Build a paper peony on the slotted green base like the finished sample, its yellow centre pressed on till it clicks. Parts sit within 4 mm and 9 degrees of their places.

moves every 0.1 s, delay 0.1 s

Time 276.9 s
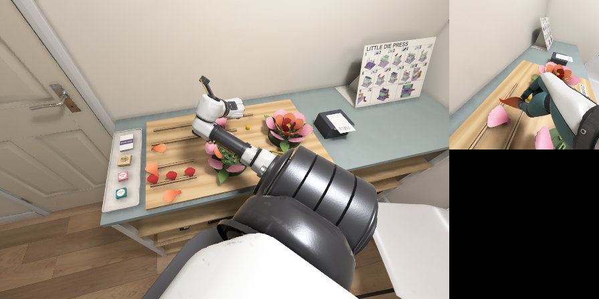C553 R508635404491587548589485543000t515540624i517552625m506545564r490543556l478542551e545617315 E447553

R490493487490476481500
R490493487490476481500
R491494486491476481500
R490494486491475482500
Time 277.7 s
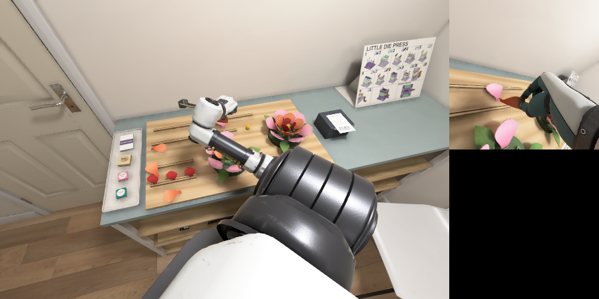C553 R501631392517595525527471592000t515540624i517552625m506545564r490543556l478542551e547619311 E447553

R491495485492475481500
R491496484492475481500
R492496484492475481500
R492497484492475481500
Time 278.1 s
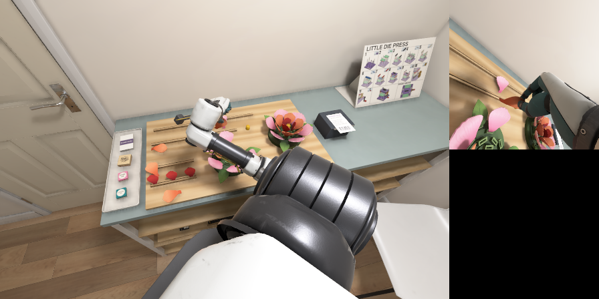C553 R499630386533591523487480597000t515540624i517552625m506545564r490543556l478542551e548620309 E447553

R493498484492476481500
R494499484492476481500
R495500484493475481500
R496502484493475481500
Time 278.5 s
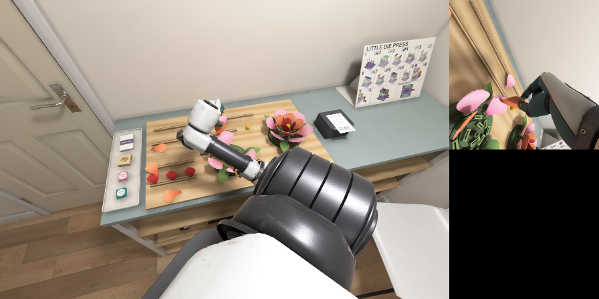C553 R497630380548583528451499587000t515540624i517552625m506545564r490543556l478542551e547622307 E447553

R497504484493475481500
R497507485494476481500
R498514486494477483500
R498521488494480486500
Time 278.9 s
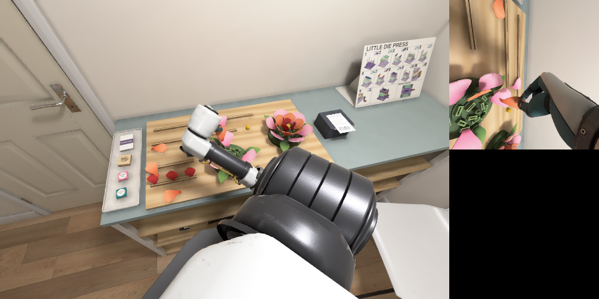C553 R496633375557572540427522565000t515540624i517552625m506545564r490543556l478542551e546624301 E447553

R499524492497488491500
R500523497
R500514499
R499504500
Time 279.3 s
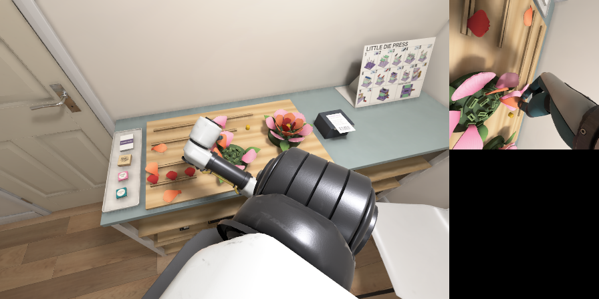C553 R497642373558569544423530556000t515540624i517552625m506545564r490543556l478542551e546626296 E447553

hold
hold
hold
R498501500t503507498r500500501
R496503500
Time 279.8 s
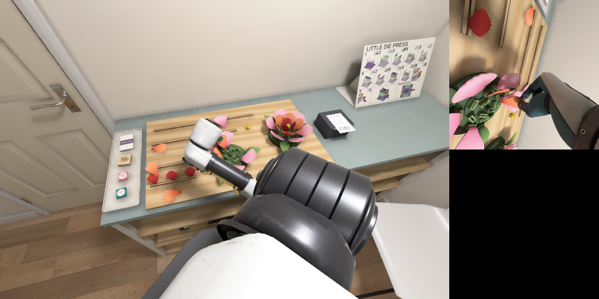C553 R496642374558569544423529557000t516540624i517552625m506545564r490543556l478542551e546626296 E447553

R497503500
R498502500
R499502500
R499502499
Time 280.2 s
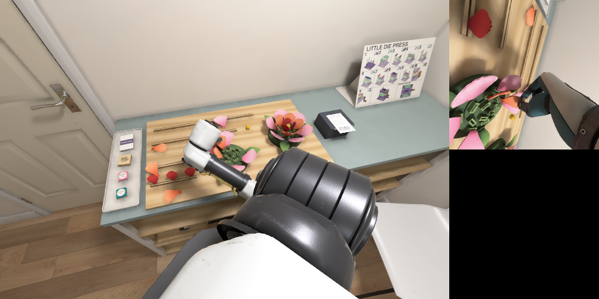C553 R496644374558569544423529557000t516539624i517552625m506545564r490543557l478542551e545627295 E447553

R499503499
R499503499
R500503499
R500503498
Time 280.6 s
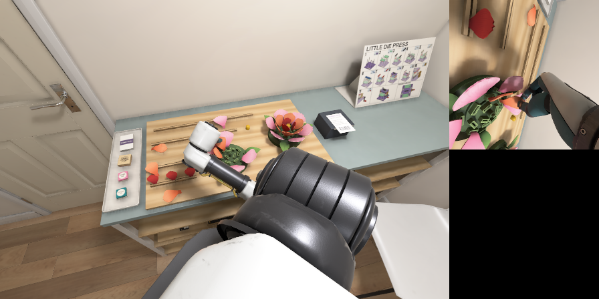C553 R496645374558569544423529557000t516539624i517552625m506545564r490543557l478542551e545627294 E447553

R500504498
R500504499
hold
hold
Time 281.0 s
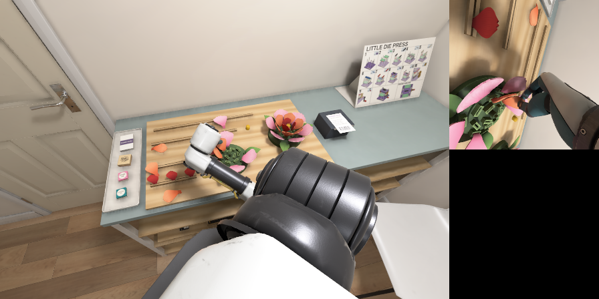C553 R496647374558569544423529557000t516539624i517552625m506545564r490543557l478542551e546627293 E447553

Rt502508498i501493498
Rt502507498i501494498
Rt502509497i501492497r500500499
Rt502504499i501496499
Rt501500500i500501500r500500501
Rt500498500i500502500r500500501
Rt500496500i499504500
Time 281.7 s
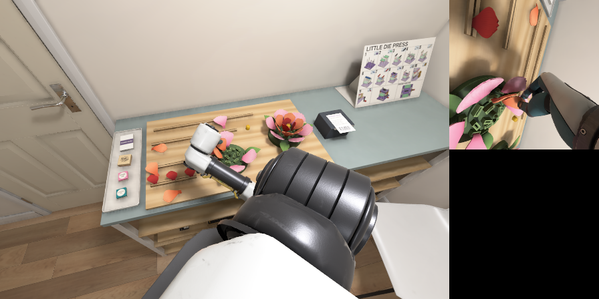C553 R496647374558569544423529557000t515538624i516554626m506545564r490543557l478542551e546627293 E447553

Rt500493500i499508500m500500502r500499502l500499501
Rm500499505l500499504
Rt500497500m500498507r500497504l500499503
Rm500499505r500497504l501499505
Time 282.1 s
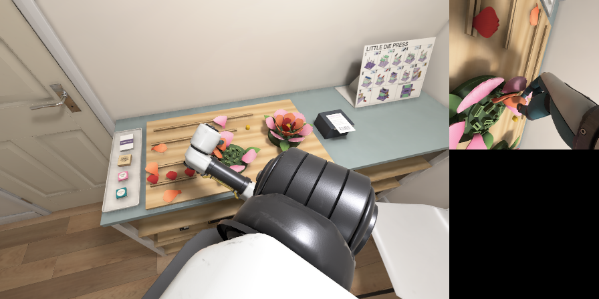C553 R496647374558569544423529557006t515532624i516561626m506544569r490541560l478540554e546627293 E447553

Rl501499504
Rm500500502r500500502l501499504
Rm500500502r500500502l500500502
Rm500500502
Rm500500502r500501501l500500501
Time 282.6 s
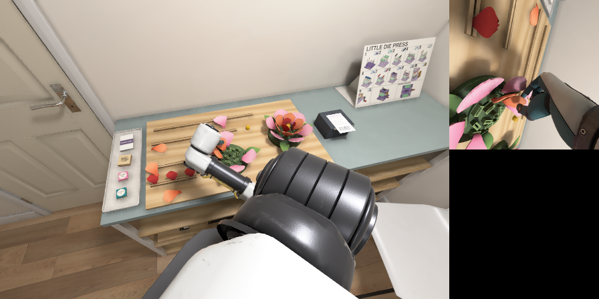C553 R496647374558569544423529557006t515532624i516562626m506543573r490539564l479539559e546627293 E447553

R498498498r500501501
R492493495r500501501
R485487493t500494500i500505500
R484476493t500482500i500517500r500500501
R488466494500500499500t500481500i500519500
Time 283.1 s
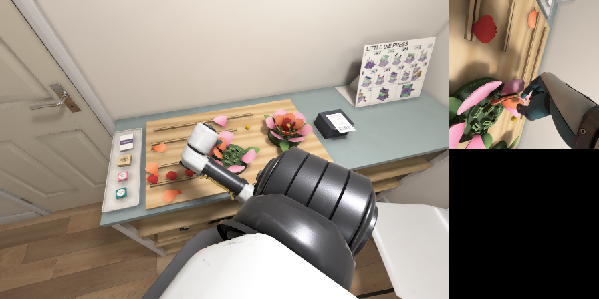C553 R492644372558569544423529557011t515529624i516565626m506543574r490540565l479539560e538629292 E447553

R493465497
R498471499
R500483500
R500492499i499500500
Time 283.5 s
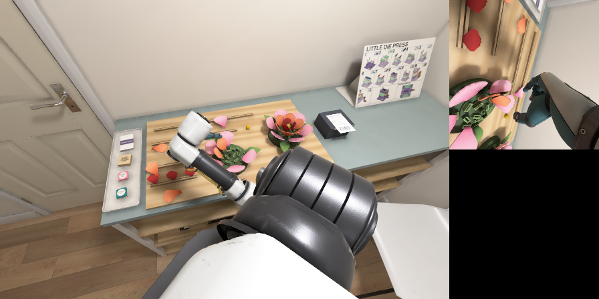C553 R491632371558568544423530557035t515512624i516582626m506543574r490540566l479539560e534629296 E447553

hold
hold
hold
B499498502
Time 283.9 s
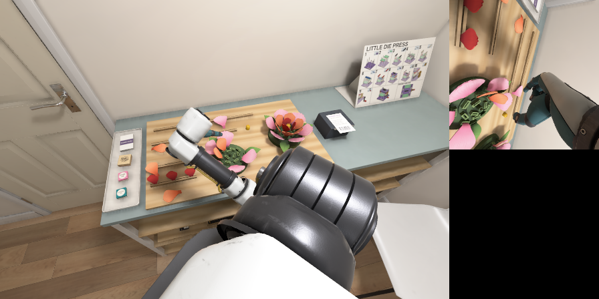C553 R491631371558568544423530557036t515512624i515582626m506543574r490540566l479539560e533629296 E447553

B496494509
B491487520
B487480530
B484474537
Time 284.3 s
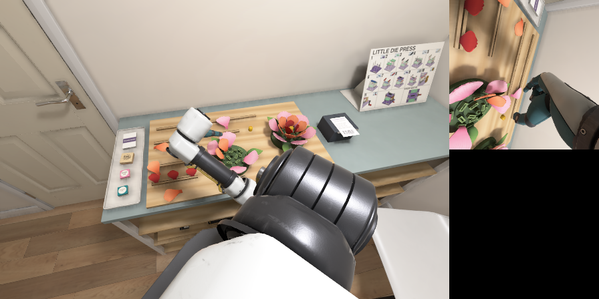C553 R491631371559568544423530557036t515512624i515582626m506543574r490540566l479539560e536628297 E447553

B482470543
B480467547
B480466549
B480466549
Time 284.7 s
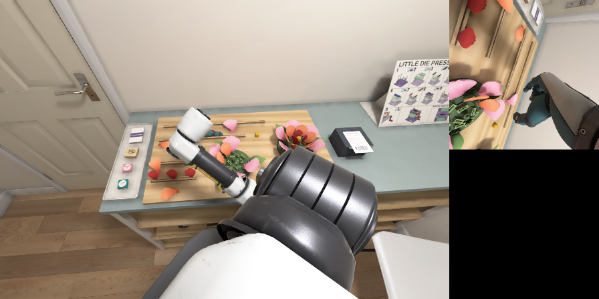C553 R491631371558568544423530557036t515512624i515582626m506543574r490540566l479539560e533628296 E447553

B481468546
B483472542
B486477534
B489482526
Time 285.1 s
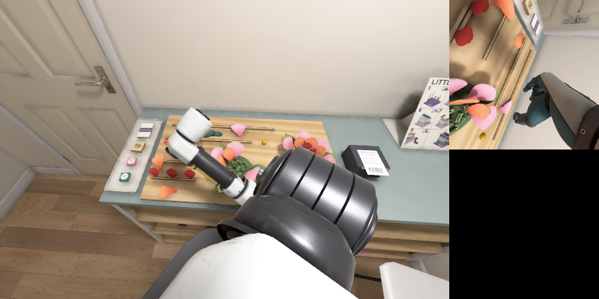C553 R490631371558568544423530557036t515512624i515582626m506543574r490540566l479539560e532629295 E447553

B493488517
hold
hold
hold
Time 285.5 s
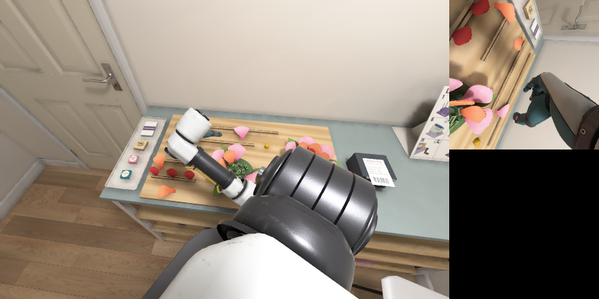C553 R490631370558568544423530557036t515512624i515582626m506543574r490540566l479539560e532629295 E447553

hold
hold
hold
hold
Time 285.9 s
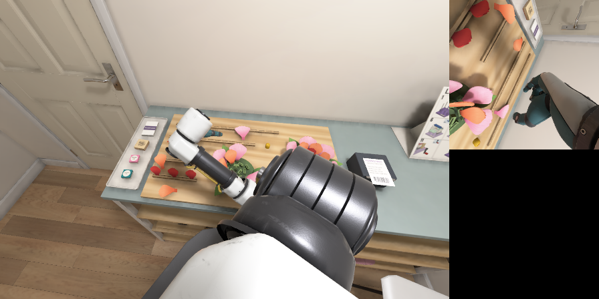C553 R491631371559568544423530557036t515512624i515582626m506543574r490540566l479539560e534629296 E447553

hold
hold
R499505511495496499500
R501511525489492498500
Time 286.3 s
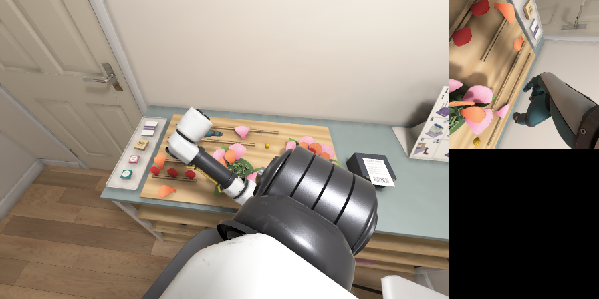C553 R491632372558569543422531554036t515512624i515582626m506543574r490540566l479539560e535628299 E447553

R505515536485490498500
R508516540482489500500
R510515539480488502500
R513513538479488504500
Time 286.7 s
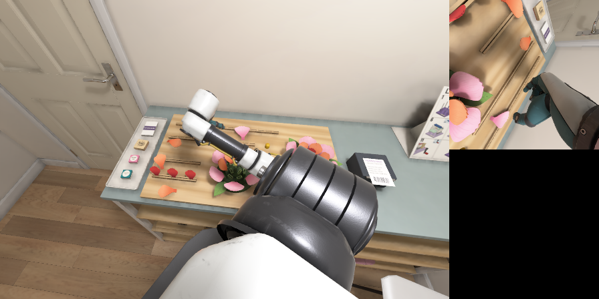C553 R493639387553578534416543533036t515512624i515582626m506543574r490540566l479539560e547614319 E447553

R517511535479488508500
R522509533479489511500
R527507530481490514500
R531506527483491518500
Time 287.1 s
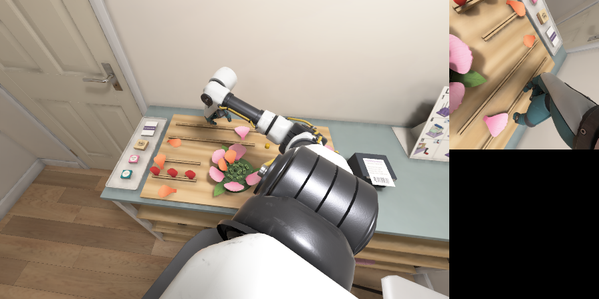C553 R502645401539591516408538507036t515512624i515582626m506543574r490540566l479539560e556595332 E447553

R536505523485493521500
R538506517488494523500
R535511511492496523500
R531517506495498521500
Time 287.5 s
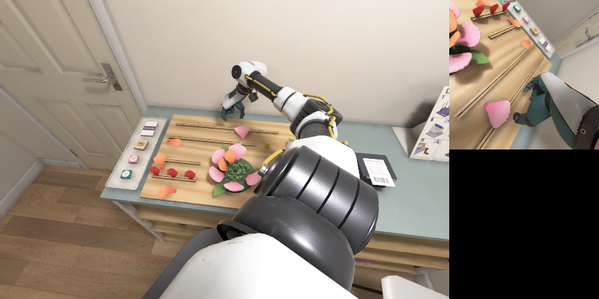C553 R515649409509600502401509494036t515512624i515582626m506543574r490540566l479539560e559584337 E447553

R520521501498499514500
R507522498
R499514497
hold
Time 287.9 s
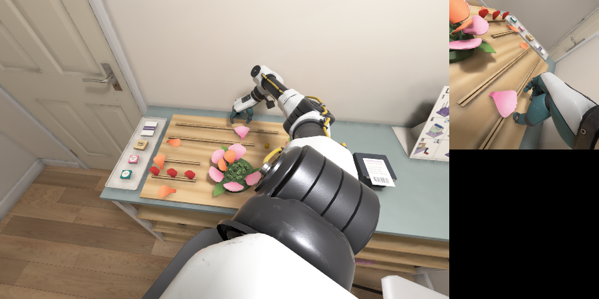C553 R520657409496600500400496493036t515512624i515582626m506543574r490540566l479539560e554587338 E447553

hold
R500498497500500500500
hold
hold
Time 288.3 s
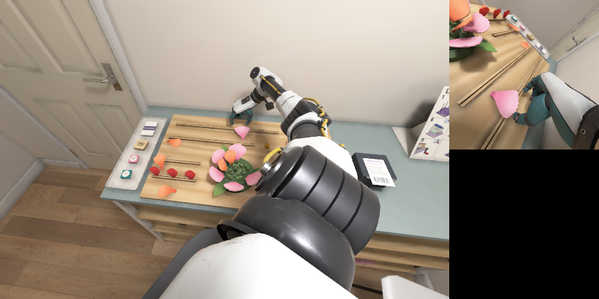C553 R520658409496600500400496493036t515512624i515582626m506543574r490540566l479539560e554587338 E447553

R501498497500504499500t500496500i500504500
R501498495500508499500
R502498492500511499500
R502497491500512499500
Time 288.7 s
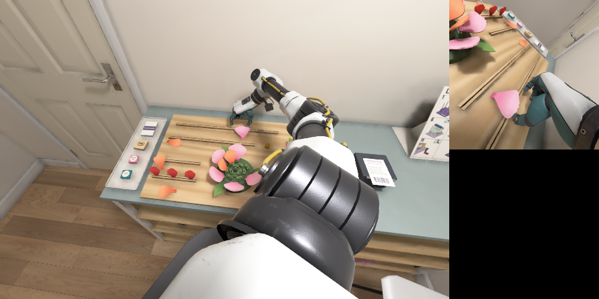C553 R521658408497600500400497503041t515508624i515585626m506543574r490540566l479539560e561585336 E447553

R502498492500510499500
R501498494500508499500
hold
R499498498
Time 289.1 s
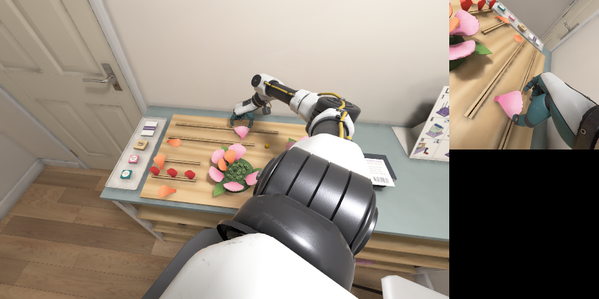C553 R521658406499600500401499514041t515508624i515585626m506543574r490540566l479539560e567580334 E447553

hold
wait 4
R500497498
hold
hold
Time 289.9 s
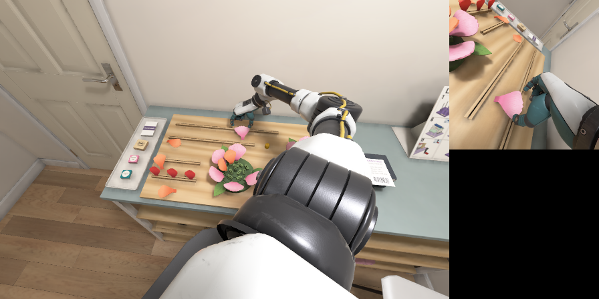C553 R521658406499600500401499514041t515508624i515585626m506543574r490540566l479539560e568580334 E447553

R499498498
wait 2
R499498496500501499500t500504500i500499500
R497498494500502498500t501509500i501493500m500500498r500501498l500500498
R497497492500502497500t500504500i500498500m499500500r500501500l501500500
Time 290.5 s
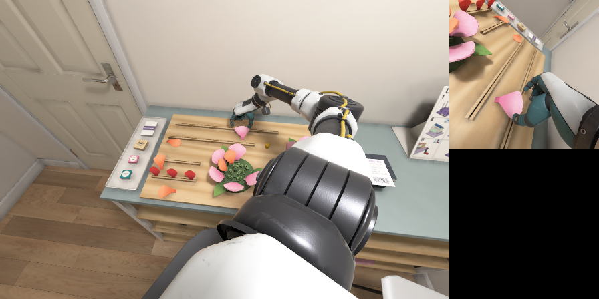C553 R521658405500600500401500515036t515512624i515583626m506543574r490540565l479539559e569579334 E447553

R496498492500502497500t500498500r500500501
R498502495m500500501l500500501
R499506497500501499500
R499508498
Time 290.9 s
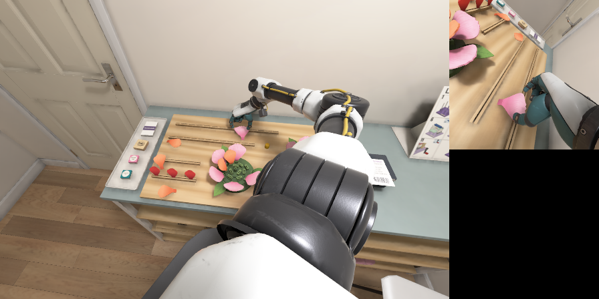C553 R520659404502600500402502517038t515510624i515583626m506543574r490540566l479539560e570579334 E447553

R499507498
R499506498
R499504499
hold
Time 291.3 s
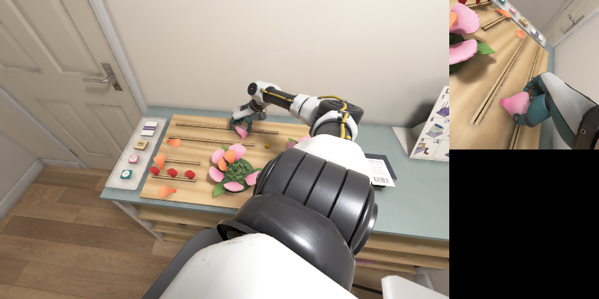C553 R520662404503600500402503517039t515509624i515583626m506543574r490540566l479539560e568582333 E447553

R500501498
hold
Rt500507500i500496500
Rt500506500
Rt500506500i500496500
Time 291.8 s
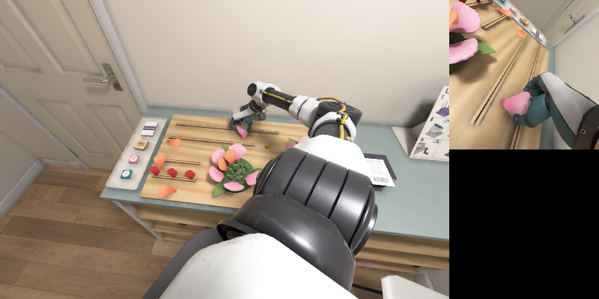C553 R520662404503600500402503517038t515510624i515581626m506543574r490540566l479539560e568583333 E447553

R499499499i500495500
Ri500495500
Rt500505500i500494500
Rt500501500i500494500
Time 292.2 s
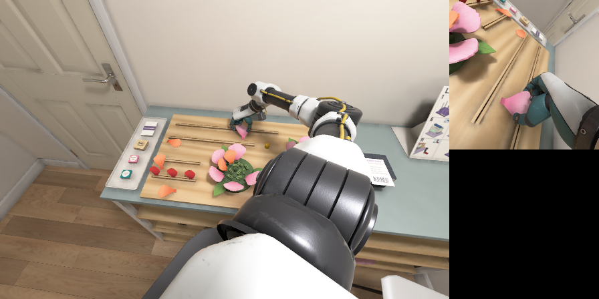C553 R520662404503600500402503517033t515511624i515575626m506543574r490540566l479539560e568582333 E447553

Ri500494500
Ri500493500
Rt500501500i500493499
Rt500501500i500493499
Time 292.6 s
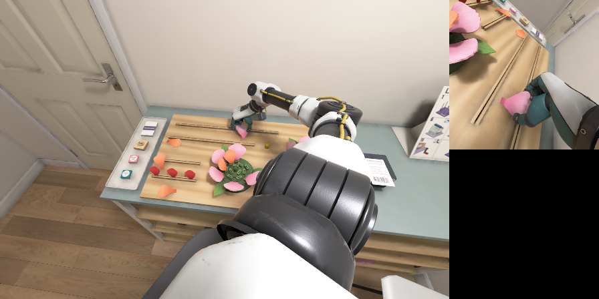C553 R520662404503600500402503517030t515511624i515568626m506543574r490540566l479539560e568582333 E447553

Ri500494500
hold
Ri500495500
Rt500505500
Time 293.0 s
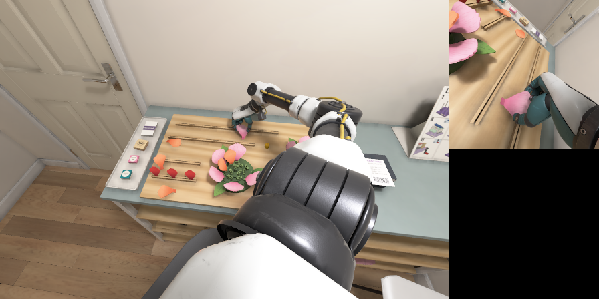C553 R520662404503600500402503517027t515510624i515561626m506543574r490540566l479539560e568582333 E447553

Rt501512499i502492497m500500498r500500498l500500498
Ri501493497m500500497r500500497
Rt500509500i500497499m500500497r500500497l501500497
Rt500505500m500500497r500500497
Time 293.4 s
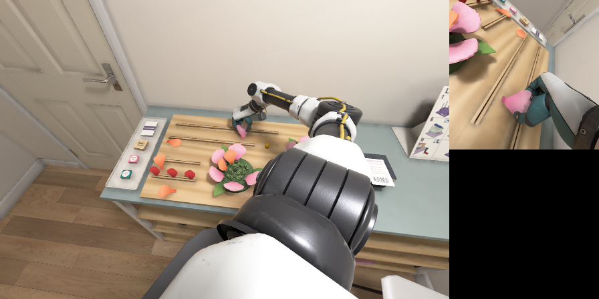C553 R520662404503600500402503517018t515516624i517554623m506544572r490540564l479539558e568582333 E447553

Rm500500497l500501498
Rt501508499i501495499r500501498
R499498499t501508499i501494499l500501499
R499497499t501509499i501493498m500500499r499501498l500500499
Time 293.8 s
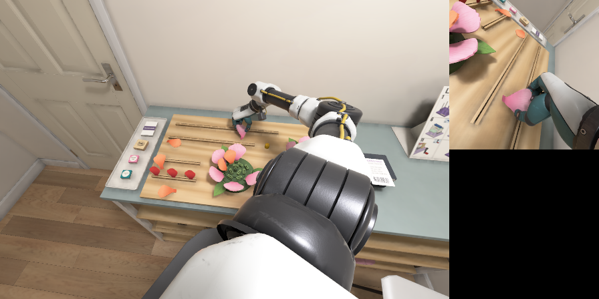C553 R520662404503600500402503517014t515519624i517552624m506544569r490541561l479540556e568582333 E447553

R499496499t500507500i500497500
R499495499
R500494498t500506499i501496499
R499493498t500508499i501492498m500500499l501500499
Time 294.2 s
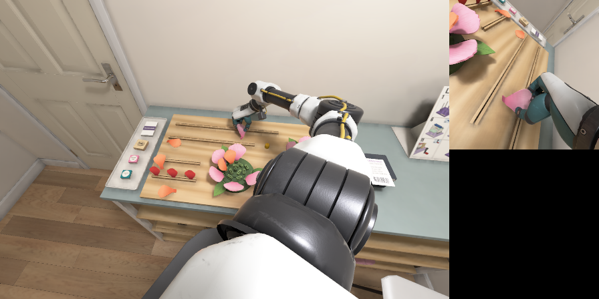C553 R520661404503600500402503517007t515525624i517549624m506544568r490541560l478540555e569581333 E447553

R499493498t500508499i501491498m500501498r500501499l500501498
R499493499t501508498i502491497m500501497r500501498
R500493499t501509498i502491496r500501498l500501498
R500493499i501494497m500500498r500501498
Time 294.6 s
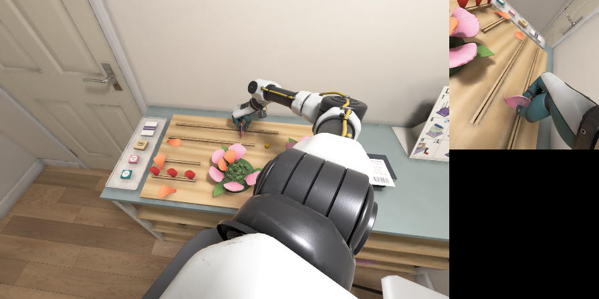C553 R520659404503600500402503517000t515529623i519543623m506545565r490542558l478541553e570578334 E447553

R500493499t501509499m500500498r500501498l500501498
R499493498
R499494498
R499494498
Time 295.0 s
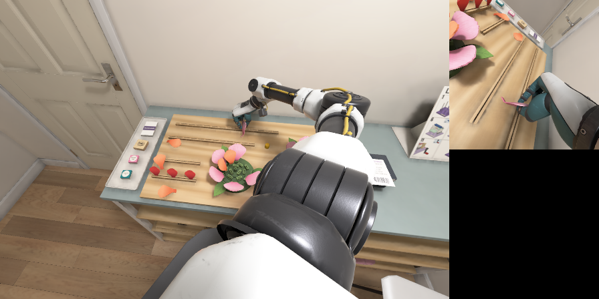C553 R520657404503600500402503517000t515531624i518544623m506545563r490543556l478542551e570576334 E447553

R500493498
R500493498
R500493499t503507498
R500494499
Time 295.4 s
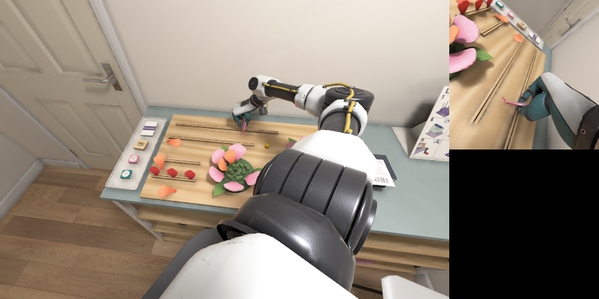C553 R520655404503600500402503517000t515531624i518544623m506545563r490543556l478542551e571573335 E447553

R499495499
R499495498
R500489498
R500482498
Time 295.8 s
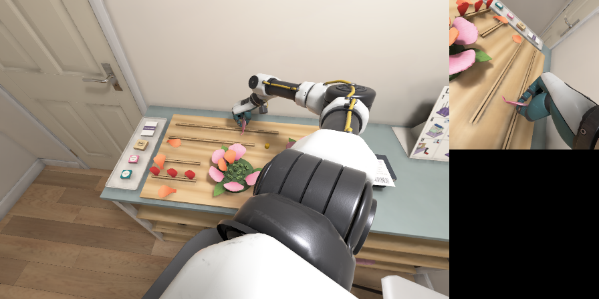C553 R520654404503600500402503517000t515531624i518544623m506545563r490543556l478542551e571570335 E447553

R500474498
R500472498
R499480498
hold
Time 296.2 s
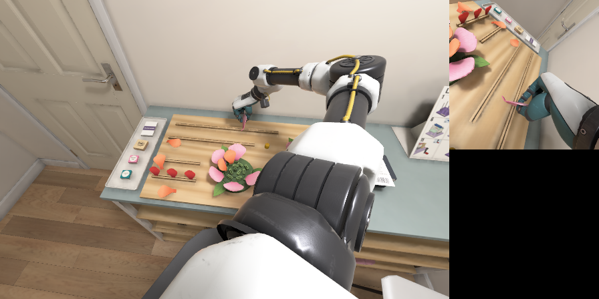C553 R520645404503600500402503517000t515531624i518544623m506545563r490543556l478542551e568552340 E447553

hold
R501497497
hold
hold
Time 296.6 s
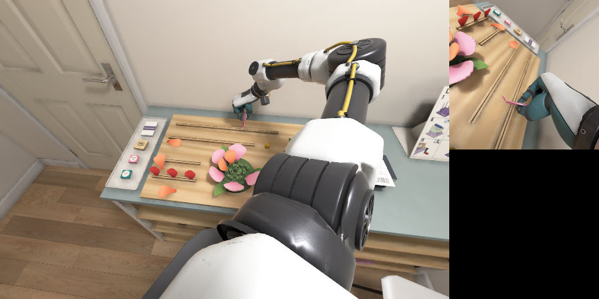C553 R520645404503600500402503517000t516531624i518544623m506545563r490543556l478542551e568551341 E447553

hold
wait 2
Rt503507498i501495498
R499498496500499500500
R499500495501499499500
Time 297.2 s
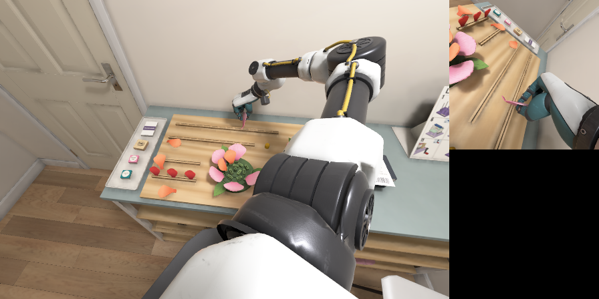C553 R520645404503600500401503517000t516531624i519544623m506545563r490543556l478542551e568552340 E447553

R498501495501498498500
R498501494502497498500
R496503493502496498500
R496504493502496497500
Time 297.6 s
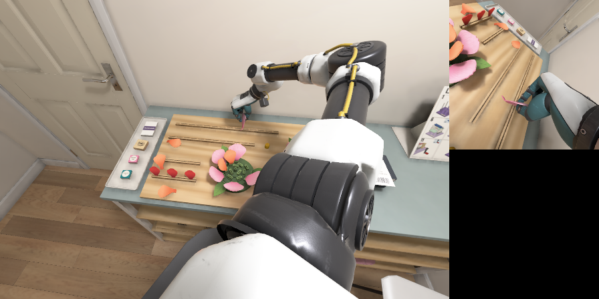C553 R519646403505600502401505513000t516531624i519544623m506545563r490543556l478542551e569553340 E447553

R495505492502496497500
R495505492503495497500
R493506491504494496500
R492506491504493496500
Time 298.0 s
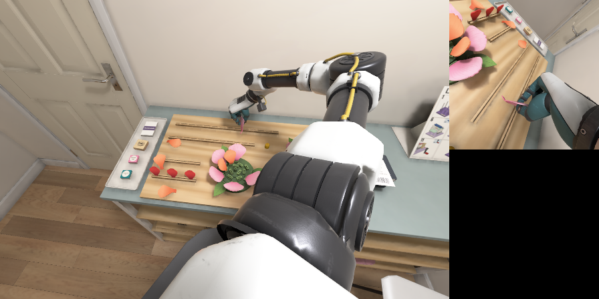C553 R517649400510599506401509506000t516531624i519544623m506545563r490543556l478542551e571558338 E447553

R491506491505493496500
R490506490505493496500
R489507490506492495500
R488507490506492495500
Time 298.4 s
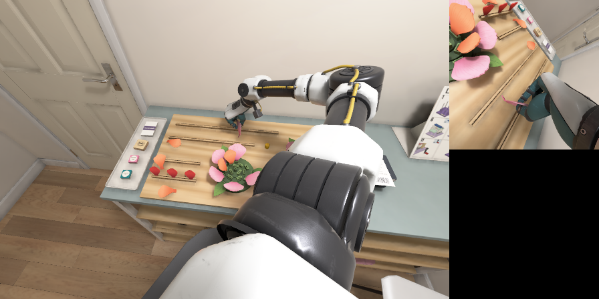C553 R513653397515598514401515497000t516531624i519544623m506545563r490543556l478542551e572565336 E447553

R486507489507491495500
R485507489508490494500
R482508488509488494500
R480507488510488494500
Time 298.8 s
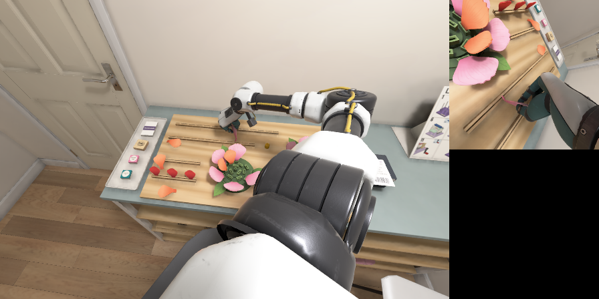C553 R507656394519594527404524485000t516531624i519544623m506545563r490543556l478542551e572579332 E447553

R478506487511486494500
R476507487514481493500
R476508488517474493500
R476507489519470495500
